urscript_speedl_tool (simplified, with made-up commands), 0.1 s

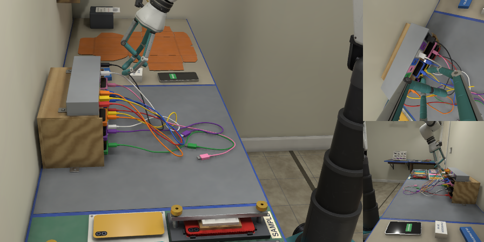R -141 535 1208, -49 87 -3, 87 49 10, 48, tips 0 53 154, 17 9 199, -17 9 199. Base. Camera 1596, 3 50 86, 100 -5 0

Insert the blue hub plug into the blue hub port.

speedl(in_tool([0.008, 0.096, -0.008, -0.37, 0.10, 0.26]), a=5)
rq_move(184)
set_thumb([0.000, 0.000, 0.000])
set_index([0.000, 0.000, 0.000])
set_middle([0.000, 0.000, 0.000])
set_base([0.000, 0.000, 0.00])
